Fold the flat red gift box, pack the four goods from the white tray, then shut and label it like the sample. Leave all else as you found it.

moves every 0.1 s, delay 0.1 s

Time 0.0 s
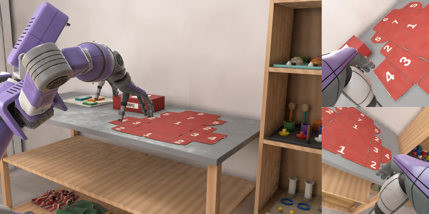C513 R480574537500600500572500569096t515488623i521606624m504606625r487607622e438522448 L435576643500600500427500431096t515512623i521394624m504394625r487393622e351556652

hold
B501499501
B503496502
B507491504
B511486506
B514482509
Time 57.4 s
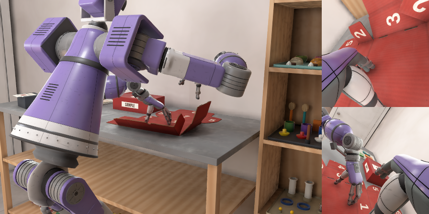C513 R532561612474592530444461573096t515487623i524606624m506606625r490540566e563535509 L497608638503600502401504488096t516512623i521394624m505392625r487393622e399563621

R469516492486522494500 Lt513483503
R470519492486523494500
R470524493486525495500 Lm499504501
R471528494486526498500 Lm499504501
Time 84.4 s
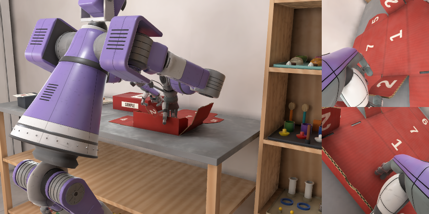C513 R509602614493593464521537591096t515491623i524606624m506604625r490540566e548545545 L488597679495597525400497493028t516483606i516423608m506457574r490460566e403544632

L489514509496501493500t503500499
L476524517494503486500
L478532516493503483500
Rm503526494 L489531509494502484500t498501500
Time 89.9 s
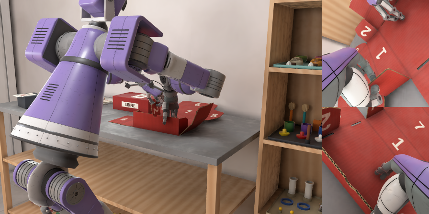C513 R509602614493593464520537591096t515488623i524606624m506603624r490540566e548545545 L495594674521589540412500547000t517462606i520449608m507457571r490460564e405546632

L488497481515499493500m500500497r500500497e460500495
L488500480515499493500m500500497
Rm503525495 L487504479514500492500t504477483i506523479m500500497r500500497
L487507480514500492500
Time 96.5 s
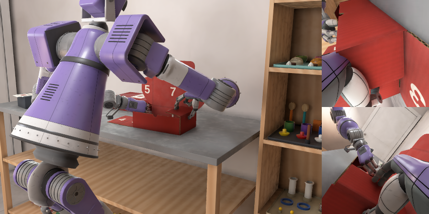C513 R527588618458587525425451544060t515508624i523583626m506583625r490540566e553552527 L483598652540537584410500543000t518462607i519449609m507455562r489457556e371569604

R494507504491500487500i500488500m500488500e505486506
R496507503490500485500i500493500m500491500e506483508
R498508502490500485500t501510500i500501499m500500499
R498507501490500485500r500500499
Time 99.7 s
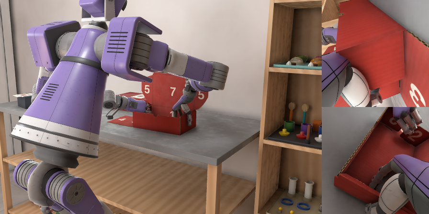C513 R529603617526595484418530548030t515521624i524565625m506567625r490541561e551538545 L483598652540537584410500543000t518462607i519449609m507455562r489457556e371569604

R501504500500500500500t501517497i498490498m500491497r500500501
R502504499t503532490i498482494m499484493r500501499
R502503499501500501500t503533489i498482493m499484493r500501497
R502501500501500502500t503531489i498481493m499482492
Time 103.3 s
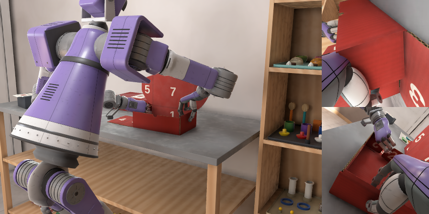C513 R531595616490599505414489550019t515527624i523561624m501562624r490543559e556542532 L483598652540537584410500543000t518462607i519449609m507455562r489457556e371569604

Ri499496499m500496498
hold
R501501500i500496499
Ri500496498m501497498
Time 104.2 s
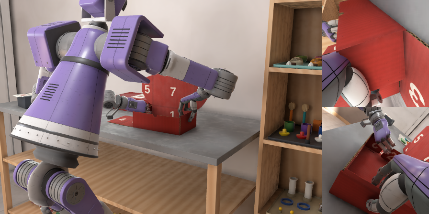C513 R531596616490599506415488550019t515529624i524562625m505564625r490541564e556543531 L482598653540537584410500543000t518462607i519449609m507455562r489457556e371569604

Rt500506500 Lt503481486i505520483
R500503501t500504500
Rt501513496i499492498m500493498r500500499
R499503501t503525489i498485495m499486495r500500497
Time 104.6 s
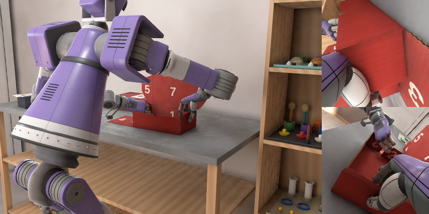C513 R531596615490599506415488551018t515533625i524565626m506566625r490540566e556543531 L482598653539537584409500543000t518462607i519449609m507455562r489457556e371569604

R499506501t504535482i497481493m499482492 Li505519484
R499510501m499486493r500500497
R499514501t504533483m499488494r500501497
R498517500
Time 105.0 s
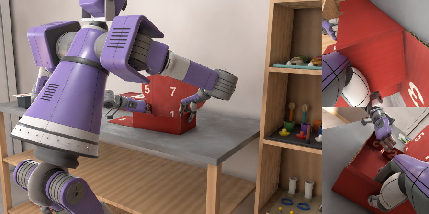C513 R531597615490599507414488550007t515537623i523558624m506559623r489542562e556544531 L482598653539537584409500542000t518462607i519449609m507455562r489457556e371569604

R498519500i498486495m499488495r500501498
Rr500501498
hold
R498518501
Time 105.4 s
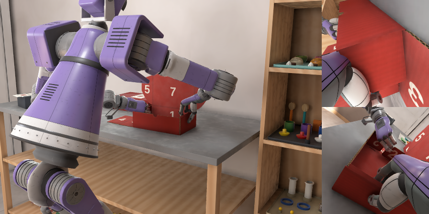C513 R532598615491599507414488550005t515538623i524557624m506558623r489545560e556544531 L482598653539537584409500542000t518462607i519449609m507455562r489457556e371569604

R498518501
hold
Rt503526489i497491496m500492496r500499499
R498519501t502521492i498493498m500494498
R498521501t502518493i498495498m500496498
R498522501t502516495i499496499m500497499
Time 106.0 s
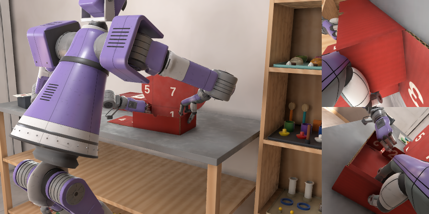C513 R531598615490599508414488550006t515537623i523557624m506558623r489546559e556544531 L482598653539537584409500542000t518462607i519449609m507455562r489457556e371569604

R499524500t501515495i499497499m500498499r501499499
R499525500t501514496i500498499m500499500
Rt501514495r500499499 L498509502
Rt501514496m500501501
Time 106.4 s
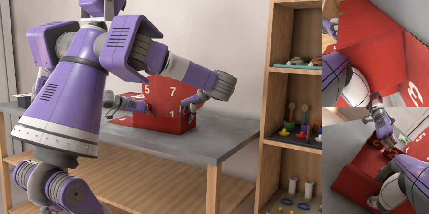C513 R531598616492599509414488550008t516534624i523556623m506557623r490545557e556545531 L482598653539538584409500542000t518462607i519449609m507455562r489457556e371569605

Ri499500500r500499499
Rt500515496
Rt500515496
Ri500499500
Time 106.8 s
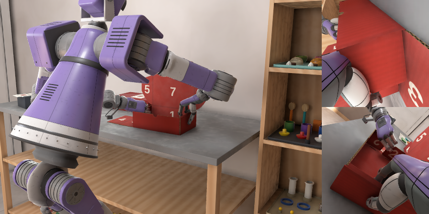C513 R531599616492599509414489549012t516532625i522558624m506559624r490544555e555545531 L482598653539538584409500542000t518462607i519449609m507455562r489457556e371569605

hold
hold
hold
R502513498t501519494i500497499m500498499r500499501
R502504498t503531488i499491497m500493496r500499502
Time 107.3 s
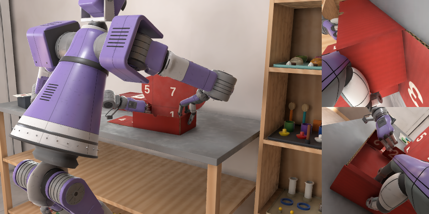C513 R531599616492599509414489549012t516531625i523558624m506559624r490544555e555545531 L482598653539538584409500542000t518462607i519449609m507455562r489457556e371569604

R502500499t505540480i498485494m499487493
R501497500r500499500
R501497500t505539479m499490495
R501497501i498488495
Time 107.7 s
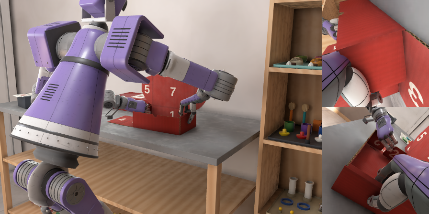C513 R531598616492599506414490549005t515535624i523554623m505555622r489545557e556544531 L482598653539538584409500542000t518462607i519449609m507455562r489457556e371569604

hold
R501501501t506539479
R501506500
R501510500e499502500
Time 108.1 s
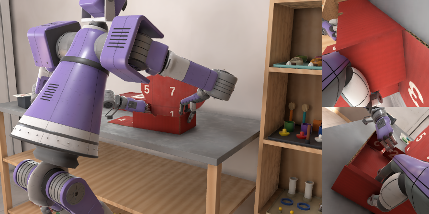C513 R531597616492599506414490549004t515535624i523554624m505555622r489545557e556544531 L482598653539537584409500542000t518462607i519449609m507455562r489457556e371569604

R500511501
R501515500
R501516500m500491495
hold
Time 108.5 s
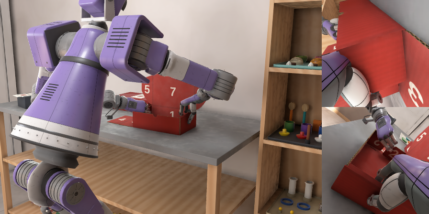C513 R531598616492599508414489549004t515535624i523553623m505554622r489544557e556544531 L482598653539538584409500542000t518462607i519449609m507455562r489457556e371568604

hold
R501516500t504535483i498491496m500493497
R501518500t504533485i498493496m501494497
R501519500t503530487i498494497m501495498
R501521500t503529488m500496498
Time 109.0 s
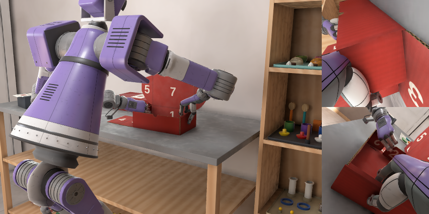C513 R531598616492599508414489549004t516534624i523553623m506554622r489544556e556544531 L482598653539538584409500542000t518462607i519449609m507455562r489457556e371569604

R501522500t503528488i499495498m500497498
R501523499t502528489
Rt502527489i500496498
R501523499m499498499
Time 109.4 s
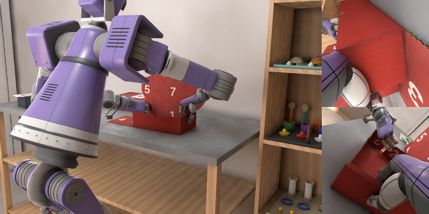C513 R531598616493599509414489549005t516534625i522553623m506554622r489544556e556544531 L482598653539538584409500542000t518462607i519449609m507455562r489457556e371569605

Rt502526490
Ri499497499
Rt501524492i499498500m500499500
R501524499t501520493i499500500m501501500
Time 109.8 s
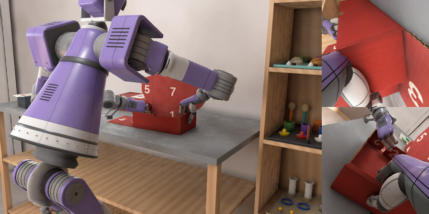C513 R531599616493599509414489549005t516534625i523553623m505554622r489544556e556544531 L482598653539538584409500542000t518462607i519449609m507455562r489457556e371569605

Rt501517495i500501500m501502501
R501524499t500515495i500502500m500503501
Rt500513496
Rt500513497i500501501m500502501
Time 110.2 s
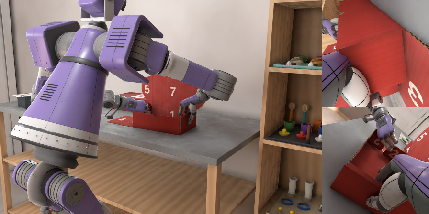C513 R531599616493599509414489549009t516532625i523556623m506557623r490544555e556544531 L482598653539538584409500542000t518462607i519449609m507455562r489457556e371569605

Rt500513497
R502521498t501516496i500499500r500499502
R502514498495501502500t502528489i499493497m500494497r500499503
R501505498494501500500t504540481i498487494m499488494
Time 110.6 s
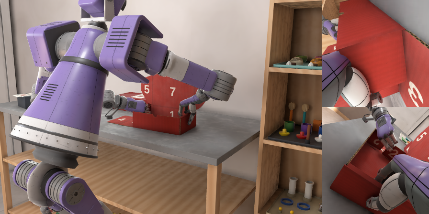C513 R531599617493599509414489549011t515531625i523556624m506558624r490544555e555544531 L482598653539538584409500542000t518462607i519449609m507455562r489457556e371569604

R500501499t505542478i498486493m499487493r500499501
R500498499t505540479i498485493
R500497500t506540479i498487494r500499500
Rm500490495
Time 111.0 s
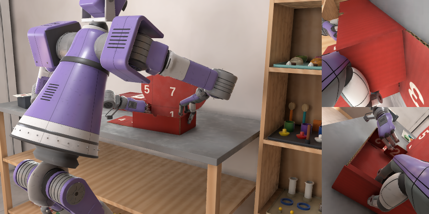C513 R531598616495600505413493550004t514535624i523553623m506554622r489544556e556543532 L482598653539537584409500542000t518462607i519449609m507455562r489457556e371569604

Ri498489495
R500501500m499491495
R500505500
R500509500
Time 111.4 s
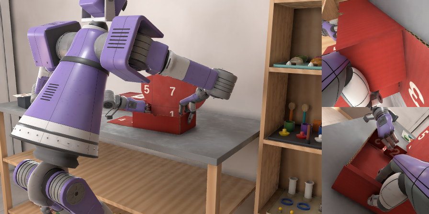C513 R531598616495600505413493550004t515535625i522553623m506554622r489544556e556543532 L482598653540537584409500542000t518462607i519449609m507455562r489457556e370569604

R500511500
R500514500
R500515500
hold
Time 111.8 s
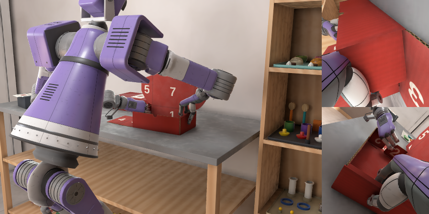C513 R531599616495600506413492549004t515534625i522553623m505554622r489544556e555544532 L482598653539537584409500542000t518462607i519449609m507455562r489457556e371569604

hold
R500516500497501502500
R500518500496502501500t504536483i499491496m500493496
R500520500496502501500t504532485i499493497m500495497
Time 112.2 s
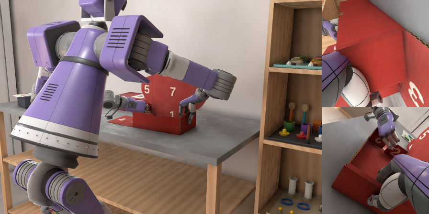C513 R531599616496600506413494549004t515534625i522553623m505554622r489544556e555544532 L482598653539537584409500542000t518462607i519449609m507455562r489457556e371569604

R500522500496501501500t503530487i499494498m500496498
R500523500t503528488i499496498
R500524499496501502500t503527489m500497499
Rt503526490m500498499
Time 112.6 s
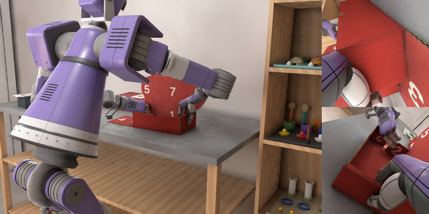C513 R531599616498600505413496550004t515534625i523553623m506554622r489543555e555543533 L482598653539537584409500542000t518462607i519449609m507455562r489457556e371569604

R500524499i499497499
Rt502525491
hold
R501523499t503528489i499496498m500497499 Lt502486491i504515489
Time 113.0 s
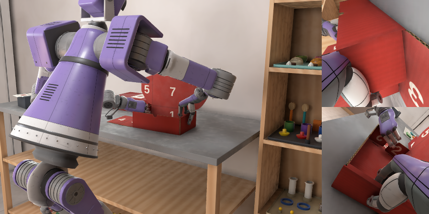C513 R531599616499600505413497550005t515533625i523553623m506554622r489543554e555543533 L482598653539537584409500542000t518462607i519449609m507455562r489457556e371569604

R501519499t504536483i498492496m499493497 Lt500495497i501506497
R501515499497501504500t504537482i498491496e498503502 L499508502t500501500i500499500
Rt504537482m499493496 Lt500501500
R500515499 L499507503t500502499i500498500
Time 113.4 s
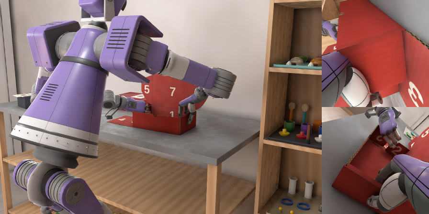C513 R531599616498600505413496550004t515534625i522553623m505553622r489544555e556543533 L482598653539538584409500542000t518464607i519448609m507455562r489457556e371569604

Lt500502499i499497500
R500515500 L498503502t500506501i499493500m500501502r500501502
L495487498t500512500i499487499m500501505r500501505
L492470495502501499500t499517500i498484499m500501506
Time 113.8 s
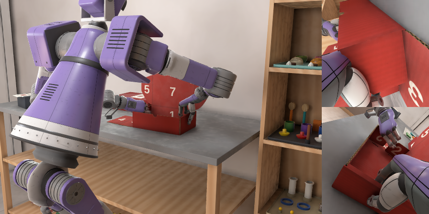C513 R531599616498600504413496550004t515534625i522553623m505553622r489544555e556542533 L481597652539537584409500542004t518468607i518443609m507455563r489458557e370569604

L491471497496501501500t497517501i498483499m500500506r501501506
L491484501489501504500t498510501i498487500m499500506r501501505
L491494505485501506500t499503500m499500505r501501505
L491497507484501507500i500497499m500501504
